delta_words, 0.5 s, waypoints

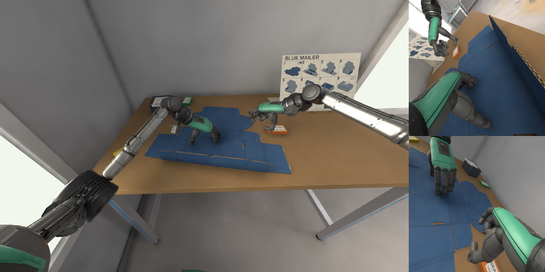R 225 354 476, -12 99 11, -67 -16 72, 28, tips 16 17 107, 16 77 108, 6 44 74, -10 40 66, -21 39 59. L -10 405 436, 1 99 12, -100 2 -8, 92, tips 13 8 124, 20 -99 126, 4 -97 125, -13 -100 122, -28 -98 106. Base. Camera 420, -2 65 76, 100 3 0

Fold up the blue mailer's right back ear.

R right 9 down 47 away 24 tipnear 1 ccw 2 tipright 1 close 1t500500500i500500500m500500500r500500500l500500500 L left 3 down 20 away 1 tipnear 1 close 15t502484502i500506501m500502500r500500500l500498500 B500500500
